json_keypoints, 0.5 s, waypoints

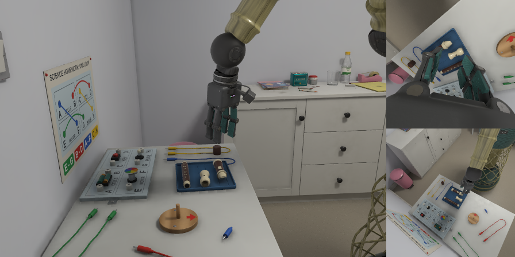R 710 -215 175, 0 -19 -98, 93 36 -7, 46. Camera 1090 575 465, -34 -89 -30, -93 36 -3
{"arm": {"points": [710.3, -191.6, 293.1, 679.2, -226.8, 177.8, 740.7, -202.8, 173.0]}}

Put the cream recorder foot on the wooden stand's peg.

{"arm": {"points": [753.4, -206.6, 240.9, 713.3, -230.5, 126.0, 775.0, -244.4, 124.7]}}
